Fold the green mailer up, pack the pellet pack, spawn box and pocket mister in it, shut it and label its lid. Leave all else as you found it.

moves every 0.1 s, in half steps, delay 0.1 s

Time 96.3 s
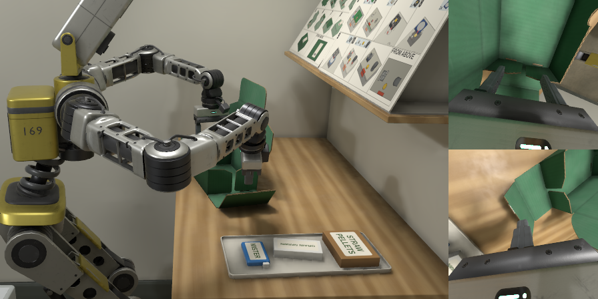C518 R523620546501589546493454589000e477579466 L496622638502600500404502472076e438559681

R518566513542490506500e494532500
R502558535532502509500
R492544543521510510500
R490530539512514510500
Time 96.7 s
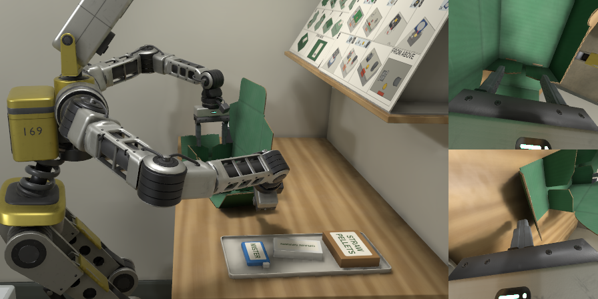C518 R528633547492570571489429569000e475586465 L496622638502600500404502472075e438559681

R493516523
R499506507500502503500
R502502501
hold
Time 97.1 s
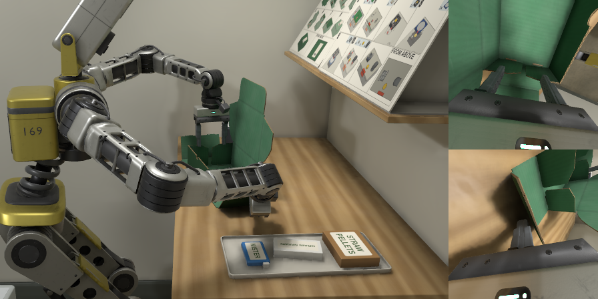C518 R526637552493566575497425566000e475589466 L496622638502600500404502472075e438559681

hold
hold
hold
R503502503
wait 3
R497502513
